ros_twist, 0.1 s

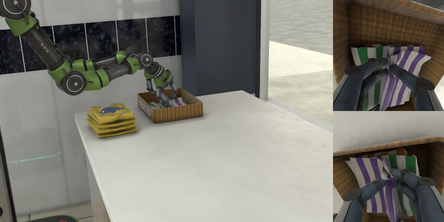R 707 -76 82, 20 5 -98, -98 7 -19, 0, tips 0 -6 142, 12 11 144, -12 11 147. L 705 80 82, 20 -6 -98, 98 8 19, 0, tips 0 10 145, 12 -9 146, -12 -5 146. Base. Camera 143 -1897 644, 28 91 -30, 95 -30 -5

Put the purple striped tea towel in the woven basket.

right_twist: {linear: {x: -0.010, y: -0.002, z: -0.011}, angular: {x: 0.00, y: 0.00, z: 0.00}}
right_gripper: {position: 0.000}
right_thumb: {thumb_x: 0.000, thumb_y: 0.000, thumb_z: 0.000}
right_index: {index_x: 0.000, index_y: 0.000, index_z: 0.000}
right_middle: {middle_x: 0.000, middle_y: 0.000, middle_z: 0.000}
left_twist: {linear: {x: -0.011, y: -0.003, z: -0.003}, angular: {x: 0.08, y: 0.07, z: -0.02}}
left_gripper: {position: 0.000}
left_thumb: {thumb_x: 0.000, thumb_y: 0.000, thumb_z: 0.000}
left_index: {index_x: 0.000, index_y: 0.000, index_z: 0.000}
left_middle: {middle_x: 0.000, middle_y: 0.000, middle_z: 0.000}
cmd_vel: {linear: {x: 0.000, y: 0.000}, angular: {z: 0.00}}
